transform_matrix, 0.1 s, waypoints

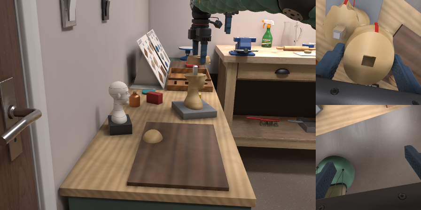R 676 -640 1096, 0 0 -100, 0 -100 0, 110. L 801 -309 1007, 0 0 -100, -38 93 0, 74. Camera 784 937 1207, 14 -94 -30, -99 -15 1
right matrix: 1.000 0.000 -0.002 0.676 0.000 -1.000 0.000 -0.640 -0.002 0.000 -1.000 1.096; gripper: 0.110
left matrix: -0.925 -0.379 -0.001 0.801 -0.379 0.925 0.004 -0.309 -0.001 0.004 -1.000 1.007; gripper: 0.074

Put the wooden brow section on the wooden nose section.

right matrix: 1.000 0.001 -0.001 0.677 0.001 -1.000 0.001 -0.641 -0.001 -0.001 -1.000 1.095
left matrix: -0.929 -0.369 -0.003 0.812 -0.369 0.929 0.006 -0.352 0.001 0.006 -1.000 0.999; gripper: 0.065
